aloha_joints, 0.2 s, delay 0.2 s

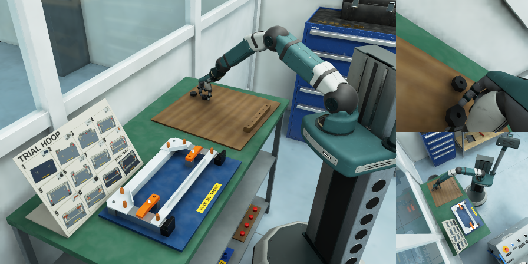R joints 70 61 70 12 0, 325 -670 850, 0 0 -100, 35 -94 0, 26, tips 15 18 124, 15 75 125, 6 43 74. Torso joints 647. Base. Camera 896 926 1746, -27 -79 -55, -95 31 1
[1.216, 1.064, 1.222, 0.211, 0.001, 0.27, 0.015, 0.018, 0.124, 0.015, 0.075, 0.125, 0.006, 0.043, 0.074, 0.647, 0.000, 0.000, 0.000]

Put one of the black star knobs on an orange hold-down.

[1.216, 1.064, 1.222, 0.211, 0.001, 0.19, 0.015, 0.024, 0.124, 0.015, 0.068, 0.126, 0.006, 0.043, 0.074, 0.647, 0.000, 0.000, 0.000]
